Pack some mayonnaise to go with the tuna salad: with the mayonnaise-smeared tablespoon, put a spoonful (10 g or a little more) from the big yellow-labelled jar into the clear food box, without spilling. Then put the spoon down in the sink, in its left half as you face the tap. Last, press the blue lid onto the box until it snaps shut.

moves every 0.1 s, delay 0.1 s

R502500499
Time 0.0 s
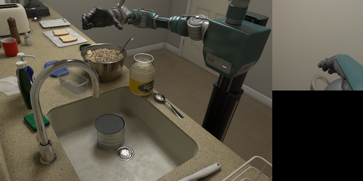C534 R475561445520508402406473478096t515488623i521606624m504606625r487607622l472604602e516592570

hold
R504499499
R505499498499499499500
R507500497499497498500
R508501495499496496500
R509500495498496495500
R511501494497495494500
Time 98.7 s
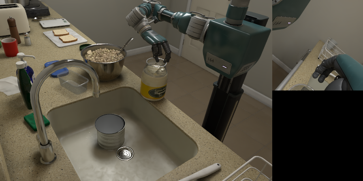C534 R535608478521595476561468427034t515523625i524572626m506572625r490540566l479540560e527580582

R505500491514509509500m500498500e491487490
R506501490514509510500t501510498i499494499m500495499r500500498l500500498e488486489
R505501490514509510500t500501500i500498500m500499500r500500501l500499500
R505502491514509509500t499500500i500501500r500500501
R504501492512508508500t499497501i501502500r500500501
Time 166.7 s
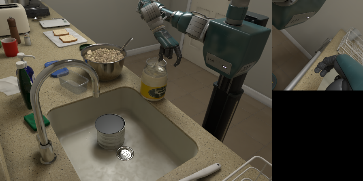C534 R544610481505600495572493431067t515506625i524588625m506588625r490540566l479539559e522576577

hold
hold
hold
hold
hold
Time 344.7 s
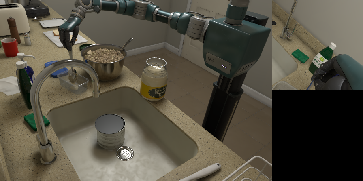C534 R432607497501596474447478418000t516557618i523565627m504556626r490540566l479539559e514578568

hold
hold
hold
hold
hold
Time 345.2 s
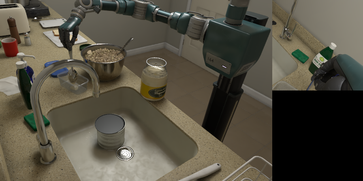C534 R432608497501596474447478418000t516557618i523565627m504556626r490540566l479539559e514578568

hold
hold
hold
hold
hold
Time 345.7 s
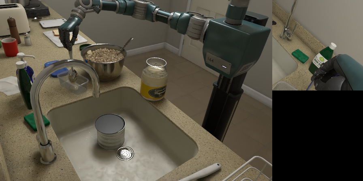C534 R432608497501596474447478418000t516557618i523565627m504556626r490540566l479539559e514578568

hold
hold
hold
hold
hold
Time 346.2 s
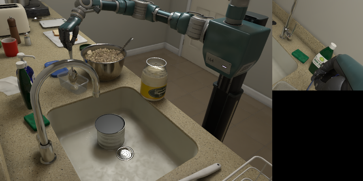C534 R432608497501596474447478418000t516557618i523565627m504556626r490540566l479539559e514578568

hold
hold
hold
hold
hold
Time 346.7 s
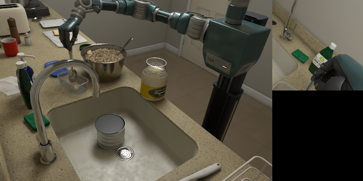C534 R432607497501596474447478418000t516557618i523565627m504556626r490540566l479539559e514578568

hold
hold
hold
hold
hold
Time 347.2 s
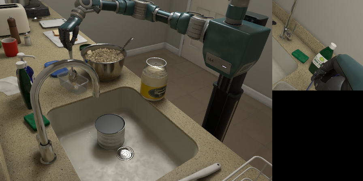C534 R432608497501596474447478418000t516557618i523565627m504556626r490540566l479539559e514578568

hold
hold
hold
hold
hold
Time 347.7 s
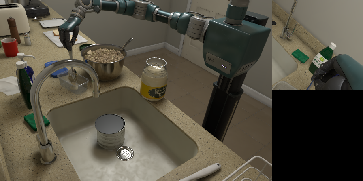C534 R432607497501596474447478418000t516557618i523565627m504556626r490540566l479539559e514578568

hold
hold
hold
hold
hold
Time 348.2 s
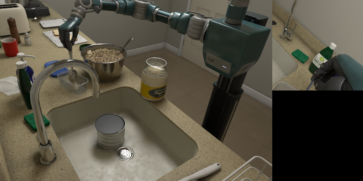C534 R432607497501596474447478418000t516557618i523565627m504556626r490540566l479539559e514578568

hold
hold
hold
hold
hold
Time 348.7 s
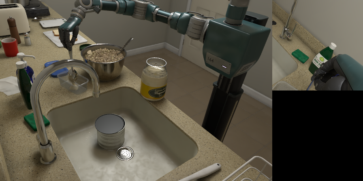C534 R432607497501596474447478418000t516557618i523565627m504556626r490540566l479539559e514578568

hold
hold
hold
hold
hold
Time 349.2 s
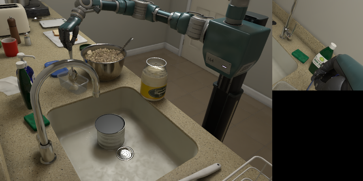C534 R432607497501596474447478418000t516557618i523565627m504556626r490540566l479539559e514578568

hold
hold
hold
hold
hold
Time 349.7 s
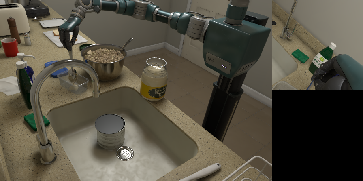C534 R432607497501596474447478418000t516557618i523565627m504556626r490540566l479539559e514578568

hold
hold
hold
hold
hold
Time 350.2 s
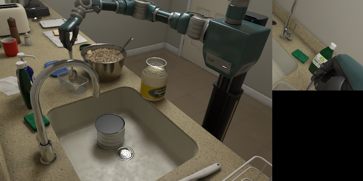C534 R432607497501596474447478418000t516557618i523565627m504556626r490540566l479539559e514578568

hold
hold
hold
hold
hold
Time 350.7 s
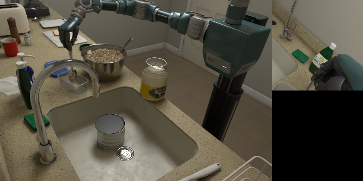C534 R432607497501596474447478418000t516557618i523565627m504556626r490540566l479539559e514578568

hold
hold
hold
hold
hold
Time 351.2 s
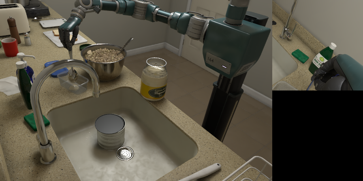C534 R432607497501596474447478418000t516557618i523565627m504556626r490540566l479539559e514578568

R502504499
R502509499
R502513500
R502513500
R502513500
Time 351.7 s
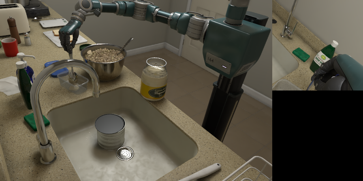C534 R432613497501596474447478418000t516557618i523565627m504556626r490540566l479539559e515580569

R502511499
R502507499
hold
hold
R502499499
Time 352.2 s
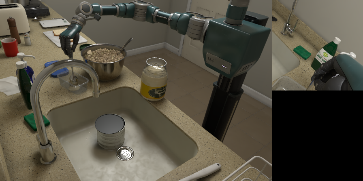C534 R432616497501596474447478418000t516557618i523565627m504556626r490540566l479539559e515581569

hold
hold
R502500499
hold
R502499499
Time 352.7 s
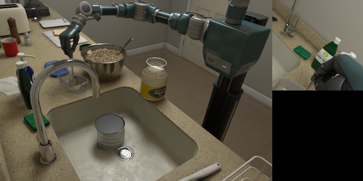C534 R432616497501596474447478418000t516557618i523565627m504556626r490540566l479539559e515581569

hold
hold
R502500499
hold
R502499498
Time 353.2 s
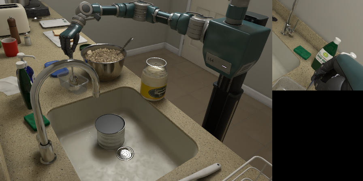C534 R432616497501596474447478418000t516557618i523565627m504556626r490540566l479539559e515581569

R502500496
R503499493
R504496492t502493502
R503493493t502487503
R502485496t502485503
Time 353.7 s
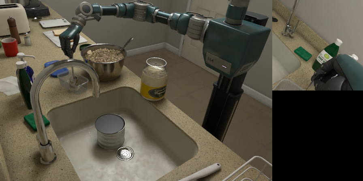C534 R432615494501597474447478418000t515552620i523561627m504555625r490540566l479539559e514580568

R502479499t503484502
R502478500t504493500
R502481500t505506498
R502489499i500498499
hold
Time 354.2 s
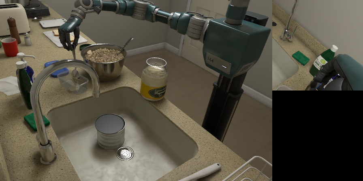C534 R432606494501596474447478418000t518539622i521553624m504555625r490540566l479539559e514578567

hold
Rt502505499i499495498
R502498500
Re500496499
hold
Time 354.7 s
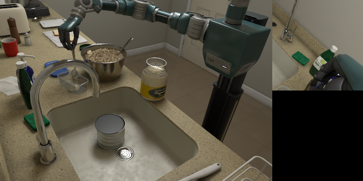C534 R432606494501596474447478418000t519540623i521555624m504555625r490540566l479539559e514578567

Ri500494498
hold
hold
hold
hold
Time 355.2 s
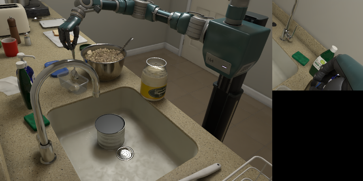C534 R432606494501596474447478418000t519540623i522554624m504555625r490540566l479539559e514577567

hold
hold
hold
hold
hold
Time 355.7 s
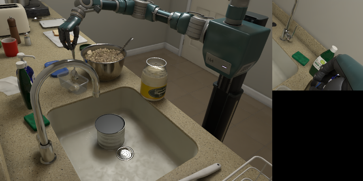C534 R432606494501596474447478418000t519540623i522554624m504555625r490540566l479539559e514577567

hold
hold
hold
hold
hold
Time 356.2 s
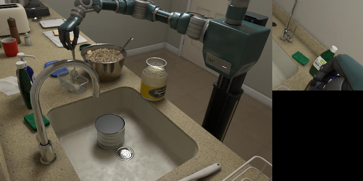C534 R432606494501596474447478418000t519540623i522554624m504555625r490540566l479539559e514577567

hold
hold
hold
hold
hold
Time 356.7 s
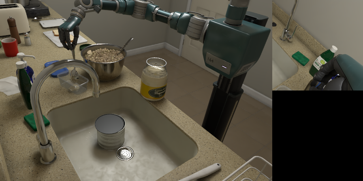C534 R432606494501596474447478418000t519540623i522554624m504555625r490540566l479539559e514577567

hold
hold
hold
hold
hold
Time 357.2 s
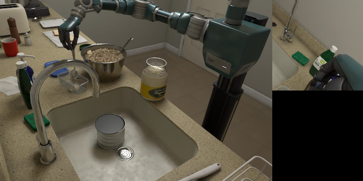C534 R432606494501596474447478418000t519540623i522554624m504555625r490540566l479539559e514577567

hold
hold
hold
hold
hold
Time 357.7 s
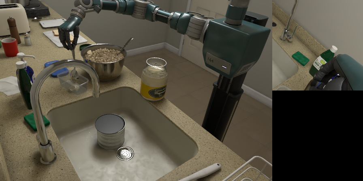C534 R432606494501596474447478418000t519540623i522554624m504555625r490540566l479539559e514577567

hold
hold
hold
hold
hold
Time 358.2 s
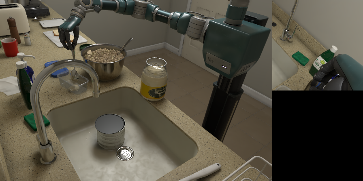C534 R432606494501596474447478418000t519540623i522554624m504555625r490540566l479539559e514577567

hold
hold
hold
hold
hold
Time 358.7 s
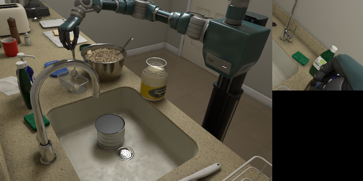C534 R432606494501596474447478418000t519540623i522554624m504555625r490540566l479539559e514577567

hold
hold
hold
hold
hold
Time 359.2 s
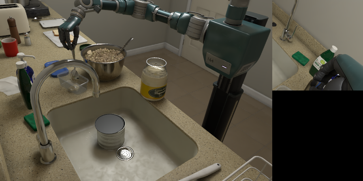C534 R432606494501596474447478418000t519540623i522554624m504555625r490540566l479539559e514577567

hold
hold
hold
hold
hold
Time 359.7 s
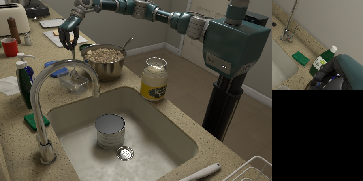C534 R432606494501596474447478418000t519540623i522554624m504555625r490540566l479539559e514577567

hold
hold
hold
hold
hold
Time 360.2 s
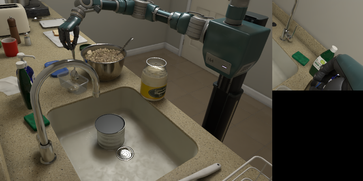C534 R432606494501596474447478418000t519540623i522554624m504555625r490540566l479539559e514577567

hold
hold
R501497499
R499494499500501499500
R497489499500502497500
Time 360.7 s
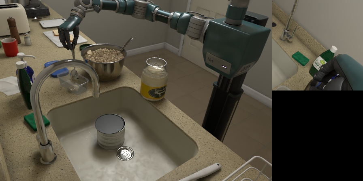C534 R432605493501596474446478419000t519540623i522554624m504555625r490540566l479539559e513577567

R496485500500502496500
R494482500500503495500
R493480499501503495500
R494480497501503494500
R496481495501504494500
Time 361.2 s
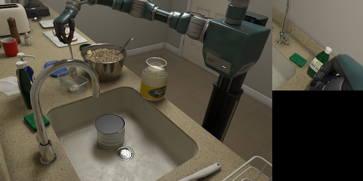C534 R428596493509596474440485421000t519540623i522554624m504555625r490540566l479539559e509573559

R501487492501504494500
R507492487501504493500
R514498482501504492500
R518501477501505492500
R520503476501505492500
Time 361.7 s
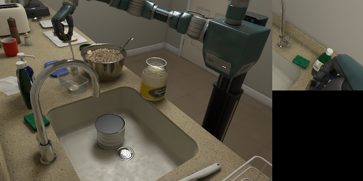C534 R432593485520595475433495426000t519540623i522554624m504555625r490540566l479539559e507570555

R520504475500505491500e499497497
R520505475500505491500
R521506474501504492500
R523508473501504493500
R525510472500503494500
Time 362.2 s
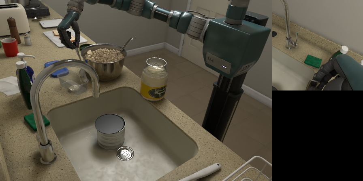C534 R443597472532591474427506432000t519540623i522554624m504555625r490540566l479539559e507569554

R526511472500503495500
R527513472500502496500e499499498
R527514471500502497500
R527513470500502497500
R527514470500502496500
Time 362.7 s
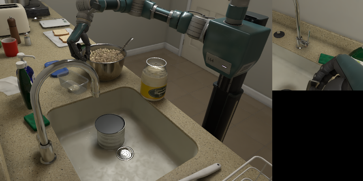C534 R457604457538588473425512435000t519540623i522554624m504555625r490540566l479539559e506570553

R527514470500502496500
R527514471501502496500
R527514471501502496500e495498487
R527514470500502497500e495497486
R527513470500502497500e495498485
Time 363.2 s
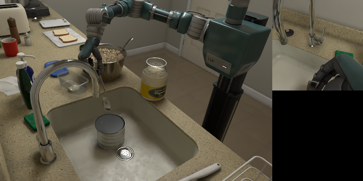C534 R471611441543586472424518438000t519540623i522554624m504555625r490540566l479539559e504569547

R527514471500502497500e494500483
R527515471500502496500e494501482
R527515470500502496500e494501480
R527514470500502497500e494500477
R527513471500502497500e495499477
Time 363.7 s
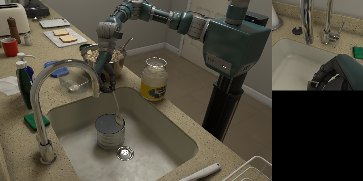C534 R485619426548583471423523441000t519540623i522554624m504555625r490540566l479539559e501569536

R527514472500502497500
R524512474500502497500
R520510478500502497500
R515508484
R510505490500501499500
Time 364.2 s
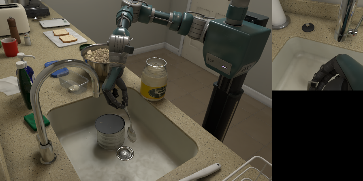C534 R497626414551580469422528443000t519540623i522554624m504555625r490540566l479539559e500569525

R506501495
hold
hold
hold
hold
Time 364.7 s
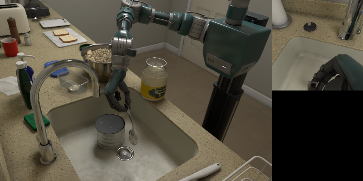C534 R498626412551580469422528444000t519540623i522554624m504555625r490540566l479539559e500569524

hold
hold
hold
hold
hold
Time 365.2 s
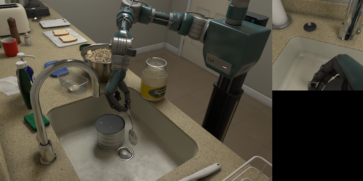C534 R498626412551580469422528444000t519540623i522554624m504555625r490540566l479539559e500569524

R502500500
hold
hold
hold
hold
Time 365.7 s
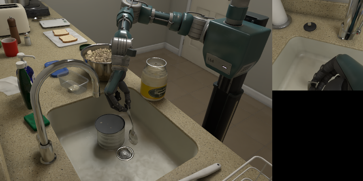C534 R498626413551580469422528444000t519540623i522554624m504555625r490540566l479539559e500569524

hold
hold
hold
hold
hold
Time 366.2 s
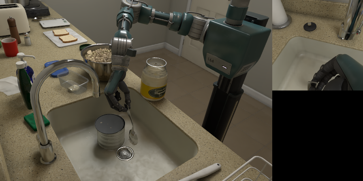C534 R498626413551580469422528444000t519540623i522554624m504555625r490540566l479539559e500569524

hold
hold
hold
hold
hold
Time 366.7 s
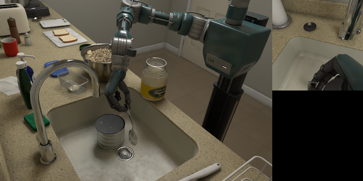C534 R498626413551580469422528444000t519540623i522554624m504555625r490540566l479539559e500569524

hold
hold
hold
hold
hold
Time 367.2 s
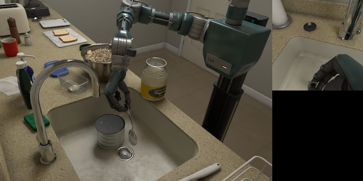C534 R498626413551580469422528444000t519540623i522554624m504555625r490540566l479539559e500569524

hold
hold
hold
hold
hold
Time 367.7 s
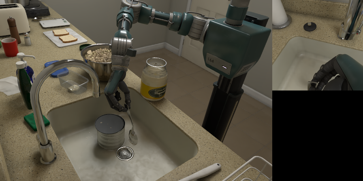C534 R498626413551580469422528444000t519540623i522554624m504555625r490540566l479539559e500569524

hold
hold
hold
hold
hold
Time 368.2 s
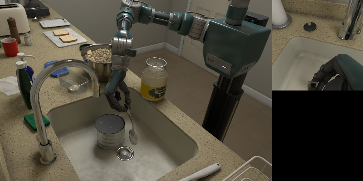C534 R498626413551580469422528444000t519540623i522554624m504555625r490540566l479539559e500569524

hold
hold
hold
hold
hold
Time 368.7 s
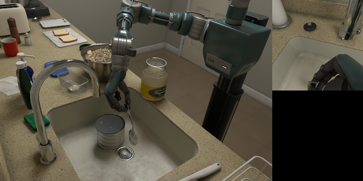C534 R498626413551580469422528444000t519540623i522554624m504555625r490540566l479539559e500569524

hold
hold
hold
hold
hold
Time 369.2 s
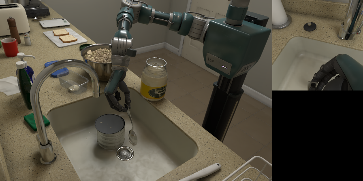C534 R498626413551580469422528444000t519540623i522554624m504555625r490540566l479539559e500569524

hold
hold
hold
hold
hold
